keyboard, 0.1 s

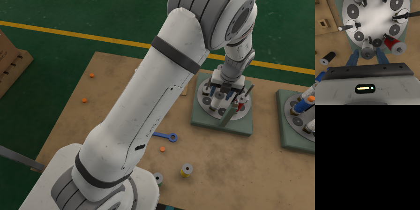R 253 654 433, 0 100 0, 95 0 -30, 54. Base. Camera 1605, -1 86 51, 100 1 0

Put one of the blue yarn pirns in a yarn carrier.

> r24
